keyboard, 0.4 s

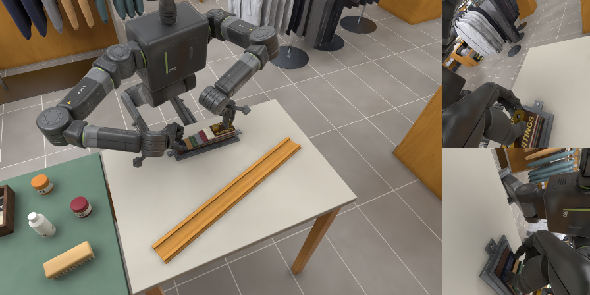R -148 839 728, 57 78 25, -40 0 92, 13, tips 14 27 124, 15 67 125, 6 43 73, -10 41 65, -21 40 59. L 22 801 800, 0 100 1, -33 0 -94, 16, tips 18 -31 124, 24 -64 125, 5 -61 124, -10 -42 56, -22 -42 51. Base. Camera 872, 0 76 65, 100 0 0

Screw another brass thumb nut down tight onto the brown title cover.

R> x1 L> w1 q10 z2 thumb 11 27 10 index 3 -15 4 middle -1 -10 4 ring 1 0 1 little 0 0 1
